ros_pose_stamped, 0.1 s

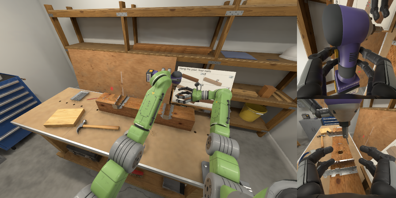R 696 -251 278, 47 84 -29, 87 -49 1, 64, tips 18 -40 142, 18 40 142, -18 41 142, -18 -40 142. L 737 -158 398, 89 -31 -34, -34 8 -94, 44, tips 19 36 146, 18 -24 145, -18 -25 146, -18 31 145. Base. Camera 124 -8 705, 78 -4 -62, -5 -100 0
right_pose: {position: {x: 0.6963, y: -0.2515, z: 0.2777}, orientation: {x: -0.691, y: -0.408, z: -0.516, w: 0.300}}
right_gripper: {position: 0.0640}
right_thumb: {thumb_x: 0.0182, thumb_y: -0.0397, thumb_z: 0.1418}
right_index: {index_x: 0.0184, index_y: 0.0403, index_z: 0.1423}
right_middle: {middle_x: -0.0184, middle_y: 0.0405, middle_z: 0.1422}
right_ring: {ring_x: -0.0184, ring_y: -0.0402, ring_z: 0.1421}
left_pose: {position: {x: 0.7370, y: -0.1579, z: 0.3975}, orientation: {x: -0.487, y: 0.659, z: -0.472, w: 0.325}}
left_gripper: {position: 0.0443}
left_thumb: {thumb_x: 0.0186, thumb_y: 0.0361, thumb_z: 0.1455}
left_index: {index_x: 0.0184, index_y: -0.0243, index_z: 0.1454}
left_middle: {middle_x: -0.0184, middle_y: -0.0253, middle_z: 0.1459}
left_ring: {ring_x: -0.0184, ring_y: 0.0310, ring_z: 0.1452}
base: {forward: 0.0000, left: 0.0000, turn_left: 0.000}

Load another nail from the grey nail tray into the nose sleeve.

right_pose: {position: {x: 0.6851, y: -0.2707, z: 0.2846}, orientation: {x: -0.690, y: -0.409, z: -0.516, w: 0.301}}
right_gripper: {position: 0.0818}
right_thumb: {thumb_x: 0.0182, thumb_y: -0.0488, thumb_z: 0.1464}
right_index: {index_x: 0.0184, index_y: 0.0488, index_z: 0.1465}
right_middle: {middle_x: -0.0184, middle_y: 0.0490, middle_z: 0.1463}
right_ring: {ring_x: -0.0184, ring_y: -0.0485, ring_z: 0.1463}
left_pose: {position: {x: 0.7361, y: -0.1558, z: 0.3951}, orientation: {x: -0.488, y: 0.660, z: -0.470, w: 0.324}}
left_gripper: {position: 0.0293}
left_thumb: {thumb_x: 0.0192, thumb_y: 0.0074, thumb_z: 0.1367}
left_index: {index_x: 0.0164, index_y: 0.0097, index_z: 0.1300}
left_middle: {middle_x: -0.0204, middle_y: 0.0107, middle_z: 0.1289}
left_ring: {ring_x: -0.0204, ring_y: -0.0127, ring_z: 0.1254}
base: {forward: -0.0001, left: -0.0001, turn_left: 0.000}
